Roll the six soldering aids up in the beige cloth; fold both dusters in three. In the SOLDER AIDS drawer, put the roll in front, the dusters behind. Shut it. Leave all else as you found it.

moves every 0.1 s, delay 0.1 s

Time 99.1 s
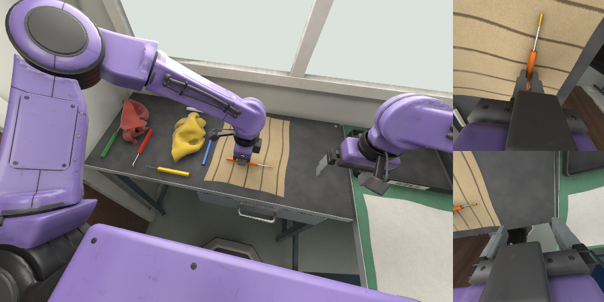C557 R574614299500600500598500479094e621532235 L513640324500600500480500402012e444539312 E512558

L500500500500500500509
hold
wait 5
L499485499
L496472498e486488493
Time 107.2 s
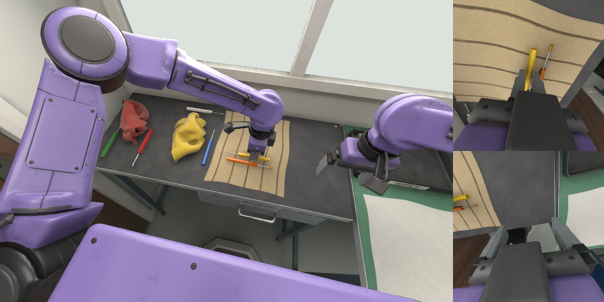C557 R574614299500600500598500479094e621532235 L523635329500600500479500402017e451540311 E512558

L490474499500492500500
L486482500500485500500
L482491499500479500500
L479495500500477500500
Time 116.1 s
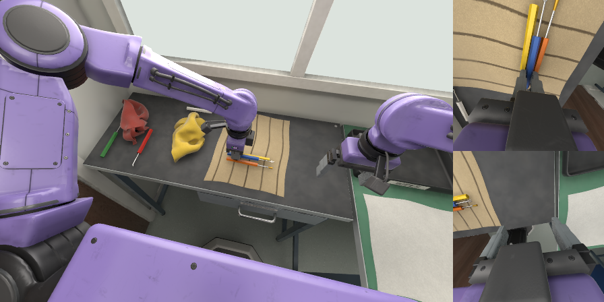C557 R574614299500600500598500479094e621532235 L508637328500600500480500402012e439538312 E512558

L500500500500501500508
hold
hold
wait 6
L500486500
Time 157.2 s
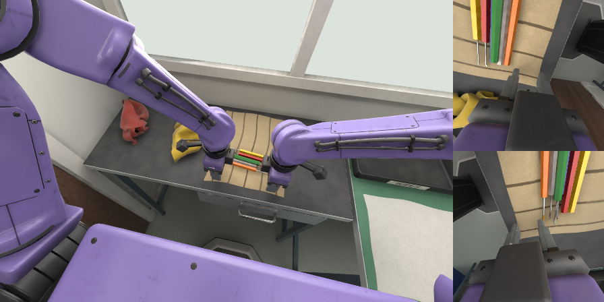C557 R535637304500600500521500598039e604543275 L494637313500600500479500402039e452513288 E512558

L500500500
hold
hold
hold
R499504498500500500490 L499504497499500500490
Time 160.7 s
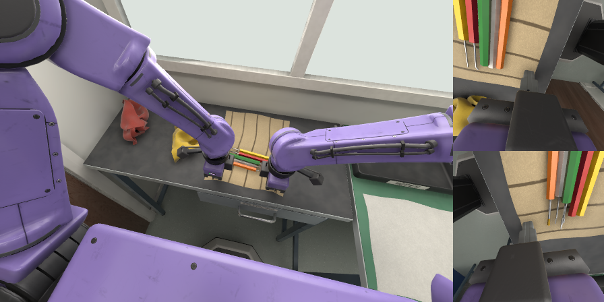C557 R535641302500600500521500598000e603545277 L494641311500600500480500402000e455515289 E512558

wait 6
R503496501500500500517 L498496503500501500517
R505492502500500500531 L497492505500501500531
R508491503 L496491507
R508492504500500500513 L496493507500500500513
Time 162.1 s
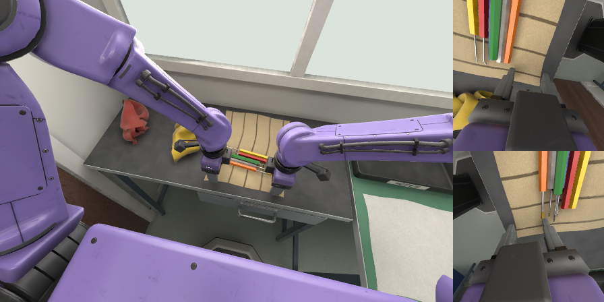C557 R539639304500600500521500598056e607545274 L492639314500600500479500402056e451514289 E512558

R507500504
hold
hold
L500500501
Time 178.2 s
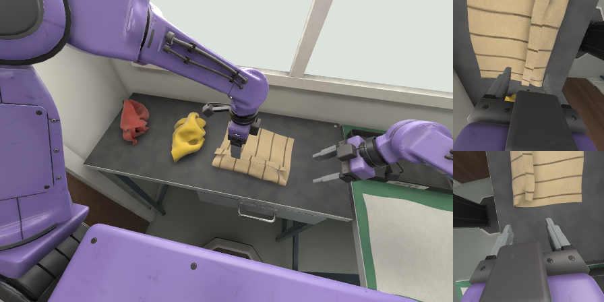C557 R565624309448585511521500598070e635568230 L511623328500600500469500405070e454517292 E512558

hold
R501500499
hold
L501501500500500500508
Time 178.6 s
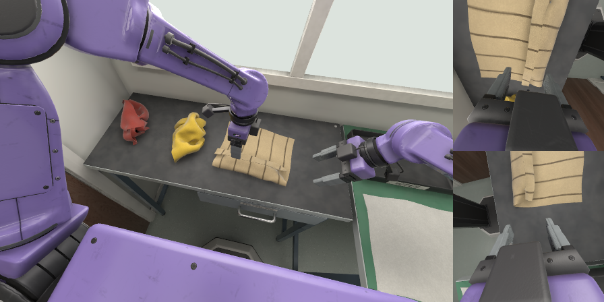C557 R565625309448585511521500598070e635567230 L511623328500600500469501405070e454517292 E512558

L507506495500499501500
L515511489500499501512
L520517484500498501500
L521520483
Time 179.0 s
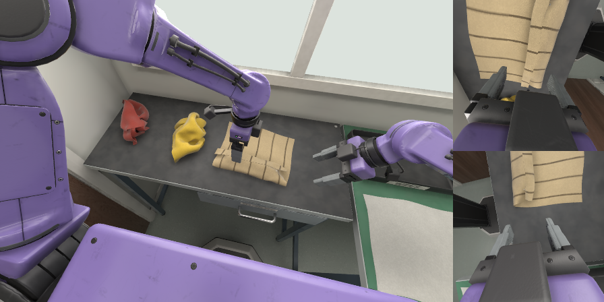C557 R565625308448585511521500598070e635567230 L513625326500600500470500405088e458518292 E512558

L516522486
L510523491
L505523496
L502523499
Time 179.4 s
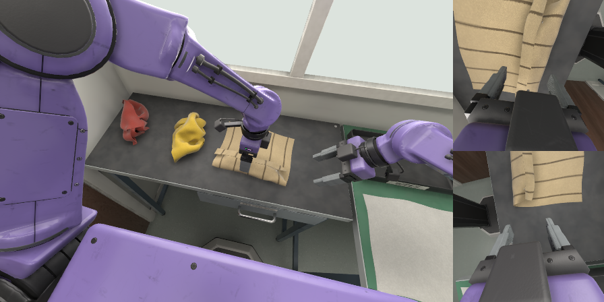C557 R565625308448585511521500598070e635567230 L518633322499600500471500404088e464521293 E512558

L500523500
L500522500
L499516499
hold
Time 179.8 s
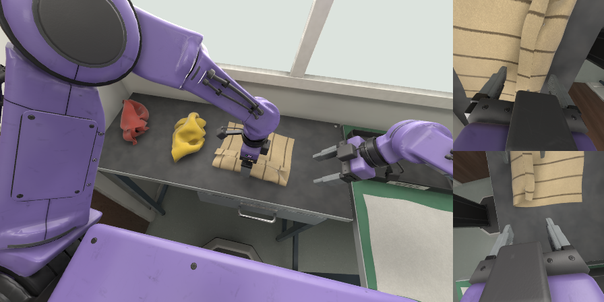C557 R565625308448585511521500598070e635567230 L518639322499600500471500404088e467524295 E512558

hold
hold
L500500500
hold
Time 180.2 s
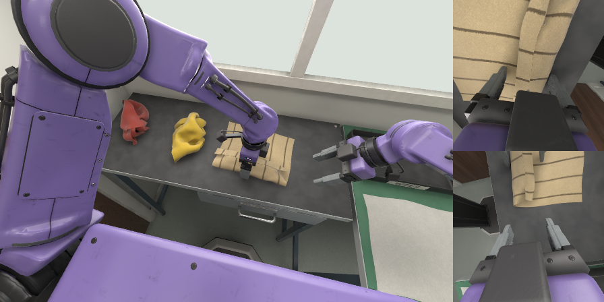C557 R565625308448585511521500598070e635567230 L518641322499600500471500404088e468524295 E512558

hold
L500500499499499500497
L499500498
L499500497500500500497
L499500497500500500500
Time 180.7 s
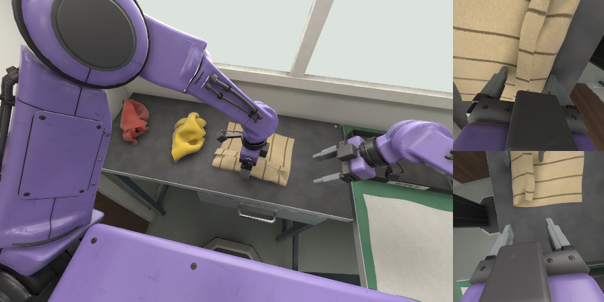C557 R565625308448585511521500598070e635567230 L518641321499600500471500404082e467524295 E512558

L499500497500500500497
L499500497
L499500497500500500497
L499500496
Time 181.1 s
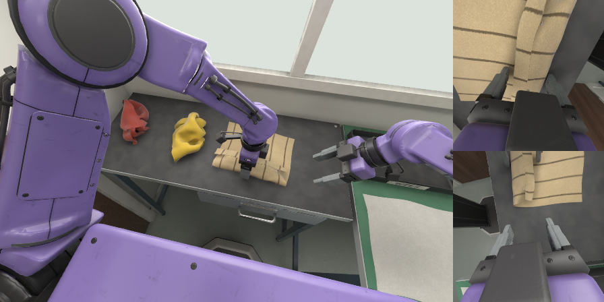C557 R565625308448585511521500598070e635567230 L518641320499600500471500404076e467524295 E512558

L499500496500500500497
L499500496
L498499497500500500497
L498499497
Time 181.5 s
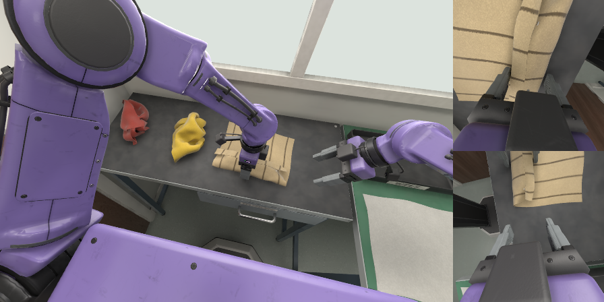C557 R565625308448585511521500598070e635567230 L518641319499600500471500404070e468524294 E512558

L498499497500500500497
L499500497
L499500497500500500497
L499500497
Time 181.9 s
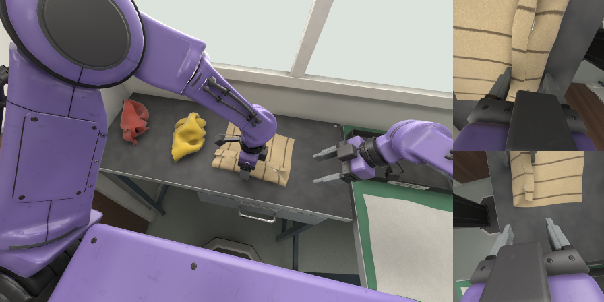C557 R565625308448585511521500598070e635567230 L517641318499600500471500404064e467523294 E512558

L499500496500500500497
L499500496
L499500496500500500497
L499500497
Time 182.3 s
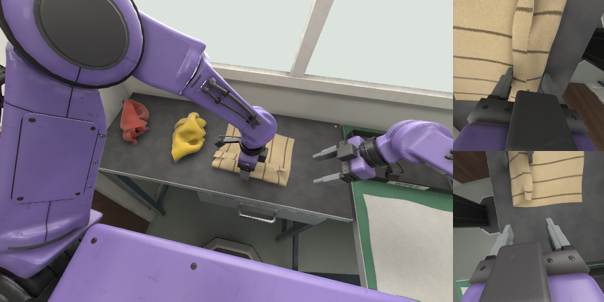C557 R565625308448585511521500598070e635567230 L517641317499600500471500404058e467523293 E512558

L499500498500500500497
hold
L500500499500500500497
hold
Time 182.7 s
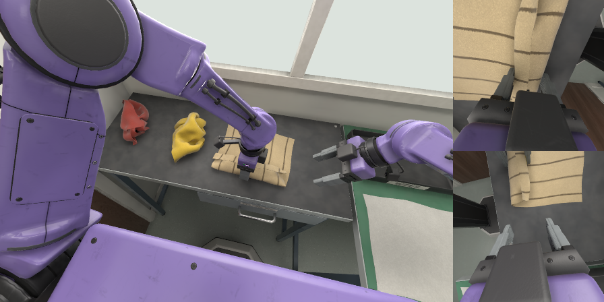C557 R565625308448585511521500598070e635567230 L517641317499600500471500404052e467522293 E512558

L500500500500500500497
hold
L500500500500500500497
hold
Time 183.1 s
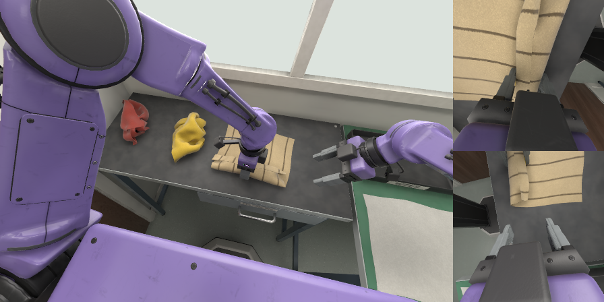C557 R565625308448585511521500598070e635567230 L517641317499600500471500404046e468522293 E512558

L500500500500500500497
hold
L499500500500500500497
hold
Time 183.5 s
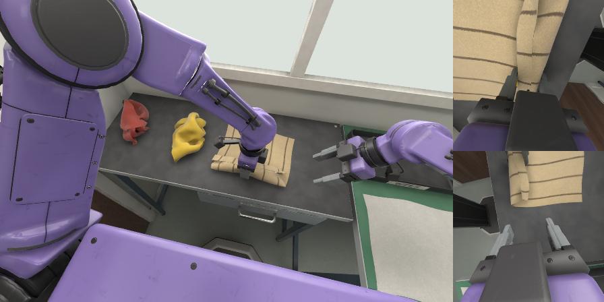C557 R565625308448585511521500598070e635568230 L517641317499600500471500404041e468522293 E512558

hold
L500500500
hold
hold
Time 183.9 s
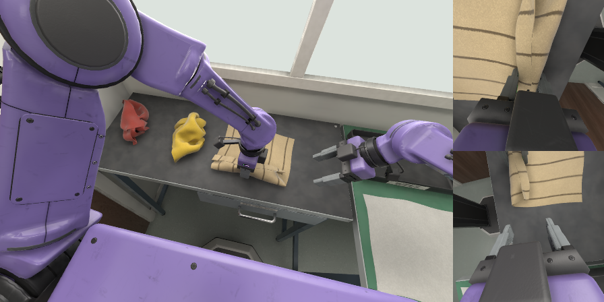C557 R565625308448585511521500598070e635567230 L517641317499600500471500404040e467522293 E512558

hold
hold
L499498498495500501500
L499496497489500503500
L499495496485500504500
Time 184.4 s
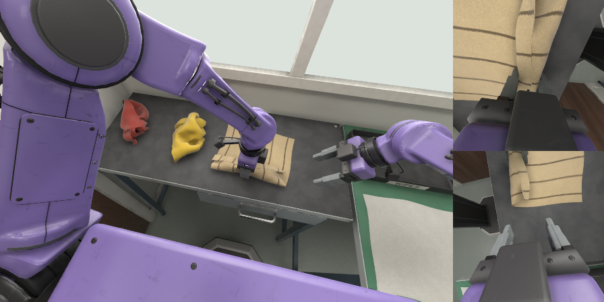C557 R565625309448585511521500598070e635568230 L517640316499600498471498404041e466523295 E512558

L498495496483500505500
L498495495483500505500
L498495495483500505500
L499495495483500505500
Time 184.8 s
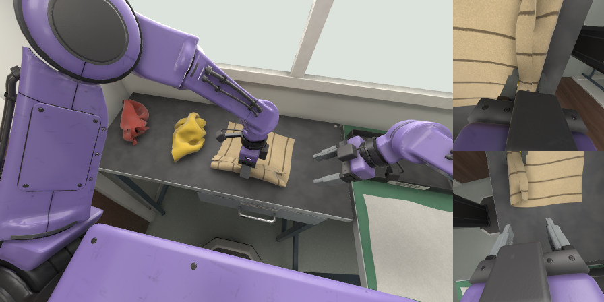C557 R565625308448585511521500598070e635567230 L516639315493597478472477407040e463529301 E512558

L499495495482500505500
L499495495482500505500
L498495495482500505500
L498495495483500505500
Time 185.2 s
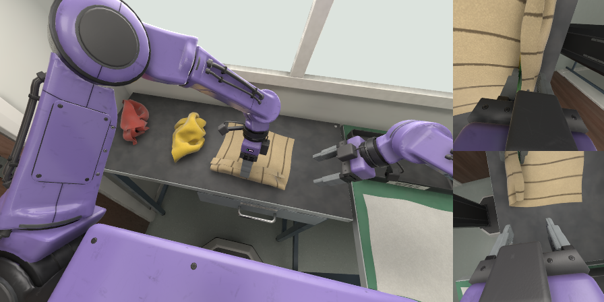C557 R565625308448585511521500598070e635567230 L516637313489592462474460412040e463535306 E512558

L498496495483500506500
L499496495483500506500
L499496495483500506500
L499496495483500505500
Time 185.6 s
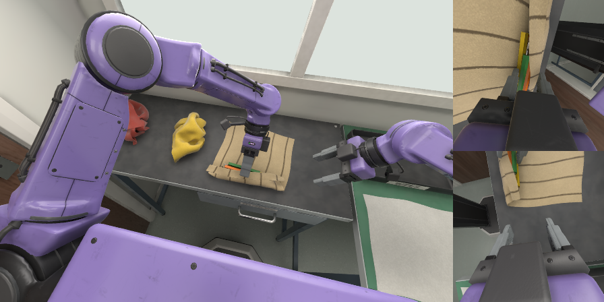C557 R565625308448585511521500598070e635567230 L516636312484582445477443421040e465543310 E512558

L498496495483500505500
L498497495483501505500
L498497495483501505500
L498497495483500505500
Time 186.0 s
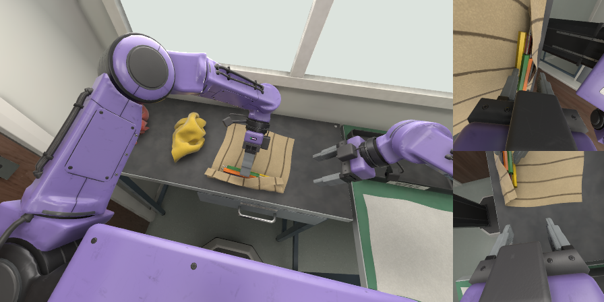C557 R565625308448585511521500598070e635567230 L515634310479568429480426435040e467551312 E512558

L498497495483500506500
L498497495483500506500
L498498495483500506500
L498498495483500505500
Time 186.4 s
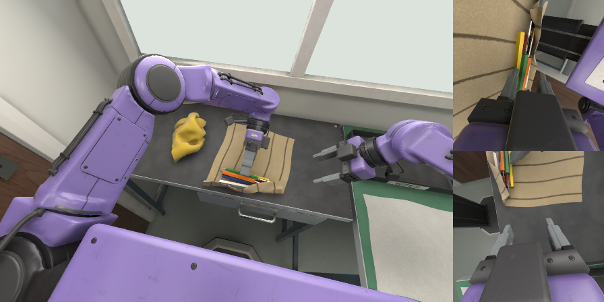C557 R565625308448585511521500598070e635567230 L515633309476554419484416448040e470560314 E512558

L499498495483500505500
L499499496488500504500
hold
hold
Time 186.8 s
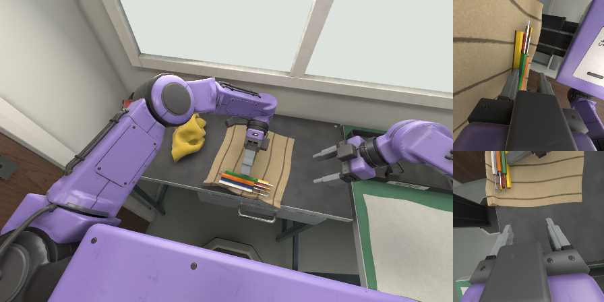C557 R565625308448585511521500598070e635567230 L514633308473538411489408464040e471567314 E512558

L500500499499500500500
hold
hold
hold
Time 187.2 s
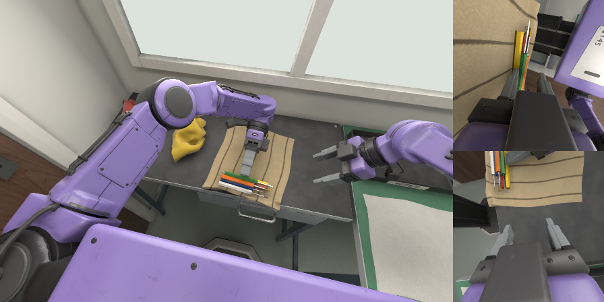C557 R565625308448585511521500598070e635567230 L514633308473537411489407464040e472568314 E512558

hold
hold
L501498504503500499500
L503496509506500498500
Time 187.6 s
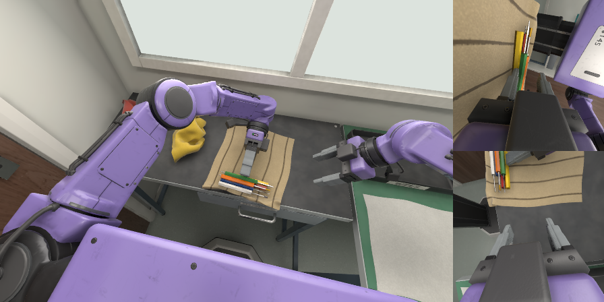C557 R565625308448585511521500598070e635567230 L514633308473537411489407464040e472568314 E512558

L504494512508500497500
R499500500500500500494 L505494514509500497500
R499500503500500499500 L504494515511500497500
R497501507500500497487 L503494518514499496491
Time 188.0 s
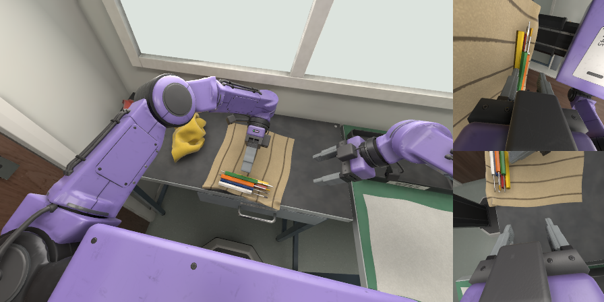C557 R565625309448585511521500598064e635567230 L515631311474545415487411457040e472564314 E512558

R496501515500501493500 L500494522518498495500
R493501521500501490487 L498494526521497494493
R492501525501501488500e491484536 L496494529523497494500
R491501527501501488486e488484539 L496493531524497494493
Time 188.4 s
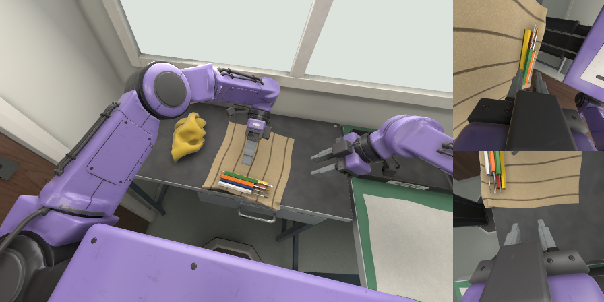C557 R564625313454588511521498598038e633563239 L516629318479562424484421440024e468555313 E512558

R492501527501501488500 L496493532524497494500
R492501527501501488487 L497493532524497493493
R491502526501501487500 L497495532524497493500
R490503526501501487500 L497497532524498493500
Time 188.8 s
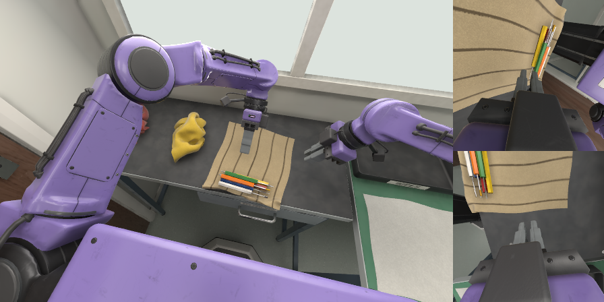C557 R561625322467593512522495598011e628557250 L514627328486581443482441422010e464544311 E512558

R489505526502501488500 L497500531524498494500
R488507525502501488497 L497503531525499494497
R487509525503501489500 L498506531525500494500
R486510524503501489500 L498508531525500494500
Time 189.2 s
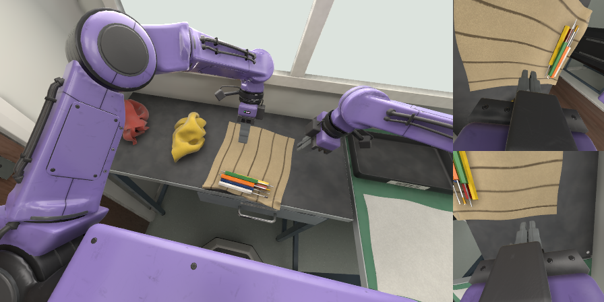C557 R558627330480597514522491597006e621552262 L513628338492594466480465409005e461536308 E512558

R485510524503501489500e473495533 L498510531525500494500
R484511524503501489494e472495531 L498511531525500494495
R484511523503502489500 L498511531525500494500
R485511523503502489500 L498510530524500495500
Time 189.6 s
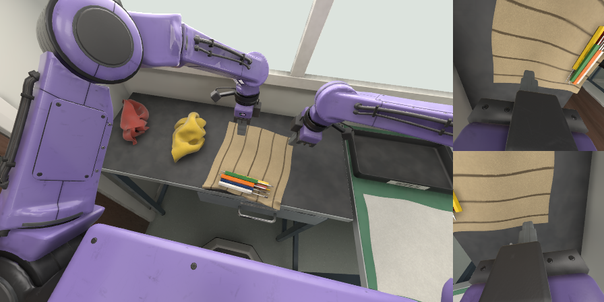C557 R553630337492598517521485597000e612550272 L513631348498600492479492403000e460531304 E512558

R486512521503502490500 L498511527522500495500
R488514518502501492500 L499512523520500495500e507493492
R492516512502501495500 L499515516514500497500
R496517507501500497500 L500517509
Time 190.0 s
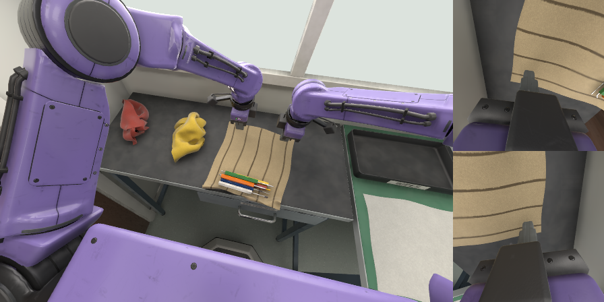C557 R548635344503598519521480596000e603550280 L512635357504598518479518404000e462529302 E512558

R499517503 L500518503
R499517501 L500517501
R500513500 L500512500
hold
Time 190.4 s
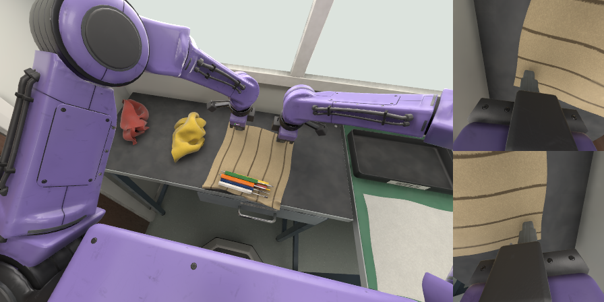C557 R548640345504598520521480596000e601552282 L512640358504598520479521404000e464531303 E512558

L500503500
hold
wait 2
R500502504 L500501503
R501502509e499506503 L500501507
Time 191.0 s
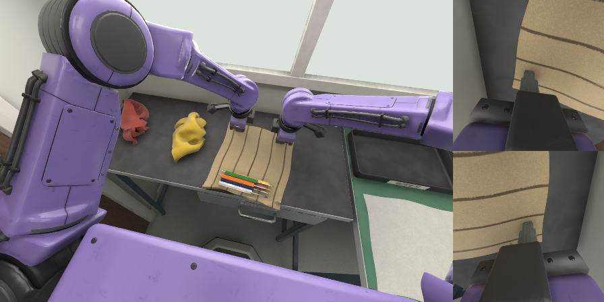C557 R548641345504598520521479596000e601552282 L512641358504598520479521404000e464532303 E512558

R501502514e497508505 L500501510
R501502516 L500501513
R501502517 L500501513
R501502517 L500501513
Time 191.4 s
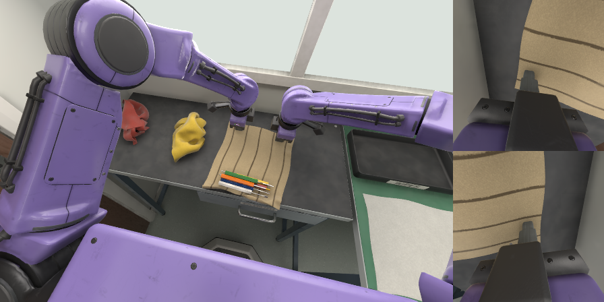C557 R548641349504598520521480596000e599554284 L512641361504598520479521404000e464534305 E512558

R502502517 L500501513
R502502517 L501501513
R502502517 L501501513
R502502518 L501501513
